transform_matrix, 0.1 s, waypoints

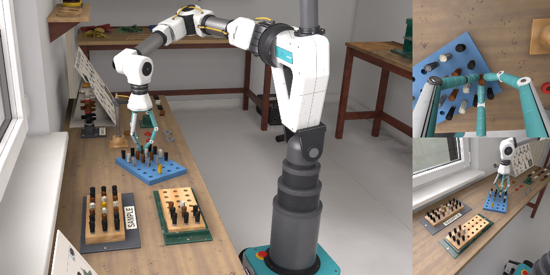R 475 -312 45, 0 0 -100, -60 -80 0, 8, tips 0 -10 199, 9 6 199, -9 5 199. Base. Camera 690 1234 700, -26 -89 -37, -96 27 2
matrix: 0.800 -0.599 0.002 0.475 -0.599 -0.800 -0.001 -0.312 0.002 -0.001 -1.000 0.045; gripper: 0.008; thumb: 0.000 -0.010 0.199; index: 0.009 0.006 0.199; middle: -0.009 0.005 0.199
base: 0.000 0.000 0.000

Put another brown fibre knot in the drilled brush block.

matrix: 0.800 -0.600 -0.004 0.475 -0.600 -0.800 -0.001 -0.312 -0.002 0.004 -1.000 0.057; gripper: 0.000; thumb: 0.000 0.002 0.194; index: -0.008 -0.004 0.191; middle: 0.008 -0.004 0.192
